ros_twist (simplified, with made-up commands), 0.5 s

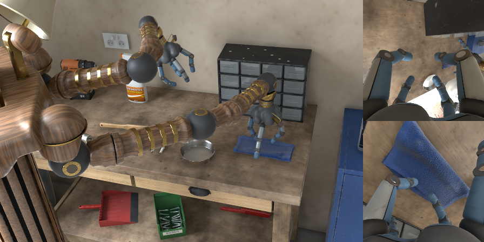R 915 -93 934, 0 -1 -100, -66 75 0, 48, tips 0 -34 179, 146 0 157, 0 33 179, -146 0 158. L 710 274 1140, 38 -25 -89, 92 -2 40, 84, tips 0 52 179, 52 0 179, 0 -52 179, -52 0 179. Camera 7 -1371 2151, 31 76 -58, 90 -43 -9

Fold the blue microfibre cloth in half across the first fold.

right_twist: {linear: {x: -0.001, y: 0.001, z: -0.025}, angular: {x: 0.01, y: -0.01, z: -0.02}}
right_gripper: {position: 0.048}
right_thumb: {thumb_x: 0.000, thumb_y: 0.000, thumb_z: 0.000}
right_index: {index_x: 0.000, index_y: 0.000, index_z: 0.000}
right_middle: {middle_x: 0.000, middle_y: 0.000, middle_z: 0.000}
right_ring: {ring_x: 0.000, ring_y: 0.000, ring_z: 0.000}
left_twist: {linear: {x: 0.000, y: 0.000, z: 0.000}, angular: {x: 0.00, y: 0.00, z: 0.00}}
left_gripper: {position: 0.084}
left_thumb: {thumb_x: 0.000, thumb_y: 0.000, thumb_z: 0.000}
left_index: {index_x: 0.000, index_y: 0.000, index_z: 0.000}
left_middle: {middle_x: 0.000, middle_y: 0.000, middle_z: 0.000}
left_ring: {ring_x: 0.000, ring_y: 0.000, ring_z: 0.000}
